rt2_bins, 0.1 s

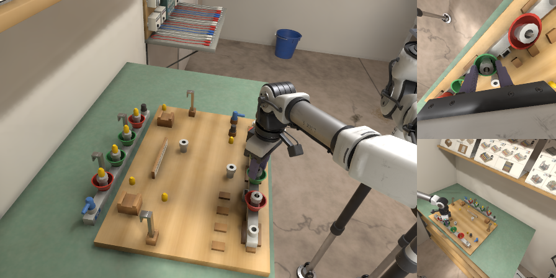R 539 52 94, 0 0 -100, 52 85 0, 38. Base. Camera 638 628 652, 5 -77 -64, -99 -14 9

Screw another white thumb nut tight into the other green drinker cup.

0 128 128 140 128 128 130 167 128 128 128
